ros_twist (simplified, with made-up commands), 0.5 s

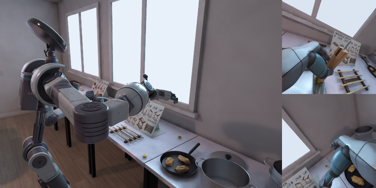R 616 -439 1238, 59 58 -56, 70 -71 0, 119, tips 22 -21 148, 30 137 149, 6 137 151. L 623 305 967, 2 -85 -52, -100 -1 -1, 24, tips 21 -35 153, 29 -79 155, 6 -79 154. Base. Camera -235 -1228 1577, 62 74 -26, 77 -63 3

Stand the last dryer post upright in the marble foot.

right_twist: {linear: {x: 0.000, y: 0.000, z: 0.000}, angular: {x: 0.00, y: 0.00, z: 0.00}}
right_gripper: {position: 0.118}
right_thumb: {thumb_x: 0.000, thumb_y: 0.000, thumb_z: 0.000}
right_index: {index_x: 0.000, index_y: 0.000, index_z: 0.000}
right_middle: {middle_x: 0.000, middle_y: 0.000, middle_z: 0.000}
left_twist: {linear: {x: 0.000, y: 0.003, z: 0.000}, angular: {x: 0.00, y: 0.00, z: 0.00}}
left_gripper: {position: 0.026}
left_thumb: {thumb_x: -0.008, thumb_y: 0.062, thumb_z: 0.021}
left_index: {index_x: 0.001, index_y: -0.045, index_z: 0.015}
left_middle: {middle_x: 0.000, middle_y: -0.023, middle_z: 0.008}
cmd_vel: {linear: {x: 0.000, y: 0.000}, angular: {z: 0.000}}
